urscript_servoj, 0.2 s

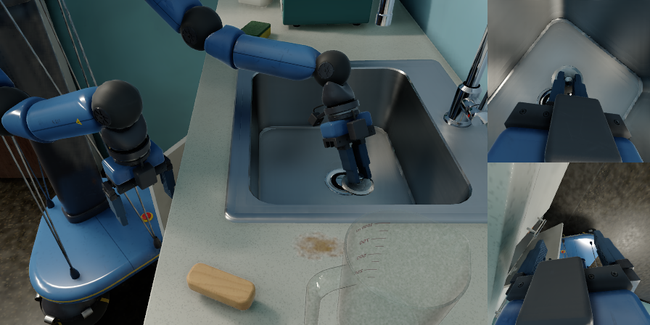R joints -24 32 82 0 -114 24, 566 -4 839, 0 0 -100, 0 -100 0, 94. L joints 18 46 46 21 -62 -38, 781 373 825, 57 -15 -81, -26 -97 0, 19. Torso joints 593. Camera 1093 -180 1386, -59 47 -66, 65 76 -3
servoj([-0.4112, 0.5597, 1.4228, 0.0004, -1.9828, 0.4118]) # right
rq_move(0) # right
servoj([0.3225, 0.7991, 0.8073, 0.3751, -1.0882, -0.6700]) # left
rq_move(204) # left
set_torso([0.593])

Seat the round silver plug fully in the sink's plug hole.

servoj([0.3917, 0.7800, 0.8059, 0.4741, -1.1638, -0.8849]) # left
rq_move(254) # left
